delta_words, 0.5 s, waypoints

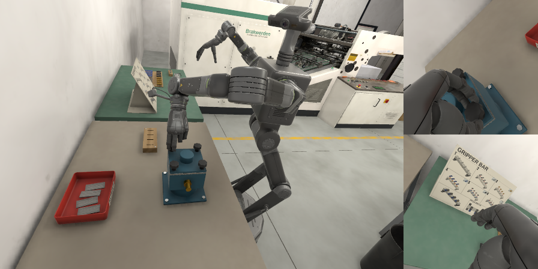R 70 276 1331, 0 100 0, -100 0 2, 96, tips 15 -12 123, 21 106 124, 4 106 125, -13 107 122, -28 104 102. L -56 455 609, 0 100 0, -8 0 100, 23, tips 15 -28 125, 24 -66 125, 6 -66 125, -10 -43 56, -22 -42 51. Base. Camera 641, 7 54 84, 99 -13 0

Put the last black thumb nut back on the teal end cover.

R right 1 up 1 near 1 L right 2 down 2 near 1 cw 67 close 15t501478493i498511497m499511496r500500500l500500500 B500500500
